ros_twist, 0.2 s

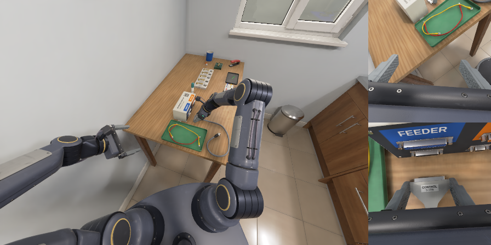R 596 -258 18, 27 39 -88, 82 -57 0, 68. L 387 135 217, 45 -60 -66, -89 -29 -35, 110. Camera 46 -19 692, 61 -16 -78, -25 -97 0

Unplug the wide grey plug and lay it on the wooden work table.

right_twist: {linear: {x: 0.000, y: -0.001, z: -0.002}, angular: {x: 0.01, y: 0.00, z: -0.04}}
right_gripper: {position: 0.089}
left_twist: {linear: {x: 0.000, y: 0.000, z: 0.000}, angular: {x: 0.00, y: 0.00, z: 0.00}}
left_gripper: {position: 0.110}
